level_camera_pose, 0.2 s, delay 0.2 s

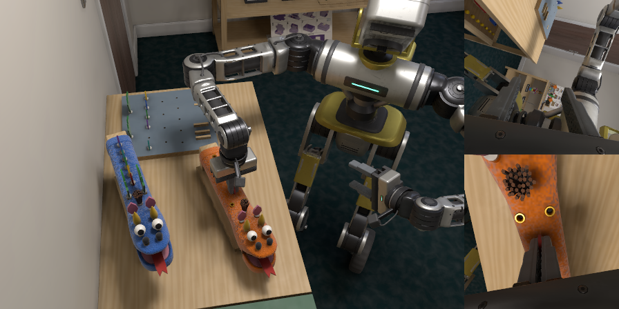R 9 967 715, 0 100 -1, -92 0 -39, 3. L 322 904 711, -56 31 77, -17 -95 25, 56. Base. Camera 1107, 0 76 65, 100 -1 0
R502742429500600499408500461003 L580726428444531577483405525056 B500500500

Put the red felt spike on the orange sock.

R502741429500600499408500461018
